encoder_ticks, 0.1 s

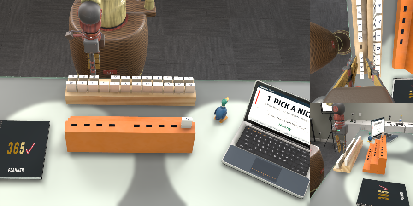R joints 9 -11 28 117 0 46 -96, 420 -63 119, 0 0 -100, 100 -6 0, 28. Torso joints 319. Camera 1821 -1 1590, -63 9 -77, 8 100 4
2154,1924,2366,3374,2049,2573,958,28,319

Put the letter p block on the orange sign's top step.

2154,1937,2384,3377,2049,2539,958,28,319
